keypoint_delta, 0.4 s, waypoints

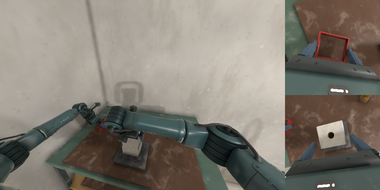R -60 375 340, 11 89 45, 97 0 -23, 110. L -296 483 556, 36 86 36, 71 0 -70, 89. Base. Camera 539, 0 41 91, 100 0 0

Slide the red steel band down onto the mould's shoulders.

R543444510492498497495499514 L514405488492499520493499494 B500500500
